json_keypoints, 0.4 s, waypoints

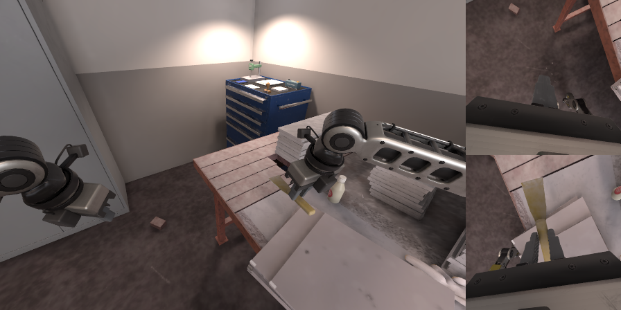R 426 -230 999, 25 6 -97, 26 -97 0, 18. L 427 227 999, 33 -9 -94, -26 -96 0, 0. Base. Head -9 34. Camera 130 -13 1336, 82 -13 -56, -16 -99 0
{"right": {"points": [396.2, -237.5, 1114.9, 420.8, -211.4, 998.8, 430.8, -248.5, 998.9]}, "left": {"points": [388.0, 238.2, 1112.3, 424.6, 217.7, 999.4, 429.8, 237.0, 999.4]}, "base": [0.0, 0.0, 0.000], "head": [-0.156, 0.589]}

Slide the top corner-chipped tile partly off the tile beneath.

{"right": {"points": [393.3, -239.5, 1115.7, 420.8, -222.0, 999.8, 426.0, -241.4, 999.8]}, "left": {"points": [387.4, 236.1, 1113.2, 424.3, 215.7, 1000.4, 429.5, 235.0, 1000.4]}, "base": [-2.5, 0.2, -0.072]}
